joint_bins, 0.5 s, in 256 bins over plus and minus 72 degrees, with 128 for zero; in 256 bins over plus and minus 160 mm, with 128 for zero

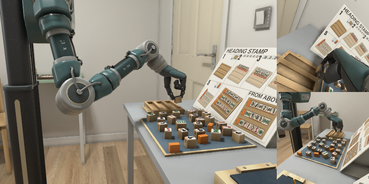R joints 10 24 -23 120 5 -77 31, 514 -124 72, 16 0 -99, 99 1 16, 10, tips 16 30 124, 16 65 125, 6 45 63, -10 42 56, -22 41 51. Torso joints 728. Base. Camera 196 -936 263, 19 96 -20, 98 -19 0

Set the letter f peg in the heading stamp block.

124 128 127 126 125 134 129 0 128 128 128 128 128 128 128 128 128 128 128 128 128 128 128 128 128 128 128
